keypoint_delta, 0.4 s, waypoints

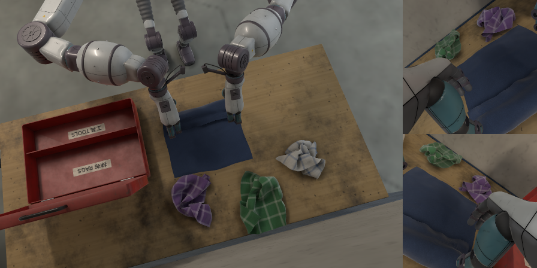R -151 1110 401, -2 100 9, 22 9 -97, 71, tips 22 12 154, 30 103 155, 6 104 155. L 72 1125 457, -3 99 16, -21 -17 96, 71, tips 21 -12 153, 30 -103 155, 6 -103 155. Base. Camera 2020, -3 96 29, 100 4 0

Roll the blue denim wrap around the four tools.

R500500500501500496499500504t500500500i500500500m500500500 L498483510505511478503495485t501501500i500500500m500499500 B500500500
